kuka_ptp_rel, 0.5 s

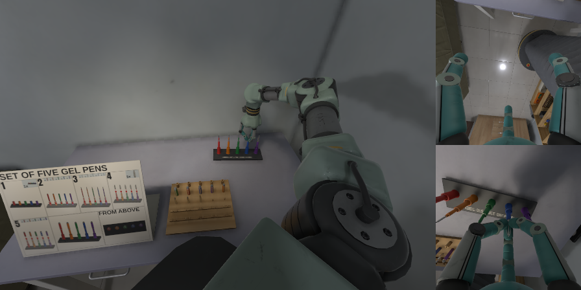R joints 96 69 -125 60 130 -79 159, 444 -637 114, 0 0 -100, -87 -50 0, 3, tips 0 -9 146, 9 4 146, -9 5 146. L joints 110 58 -82 126 -114 131 -66, 359 268 369, 0 1 -100, 0 -100 -1, 142, tips 0 82 147, 71 -41 147, -71 -41 147. Torso joints 378. Base. Head -45 42. Camera 84 -60 670, 52 -52 -67, -71 -71 0

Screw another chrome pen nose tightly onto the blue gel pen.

R: PTP_REL {A1 -3.61, A2 1.06, A3 7.16, A4 0.63, A5 -2.85, A6 -2.75, A7 -56.22}
R: GRIP(0.0)
R: SET_index({index_x -1.8, index_y 1.0, index_z -0.9})
L: PTP_REL {A1 0.23, A2 0.00, A3 0.01, A4 -0.09, A5 0.08, A6 0.18, A7 -0.14}
SET_torso({t1 -1.4})
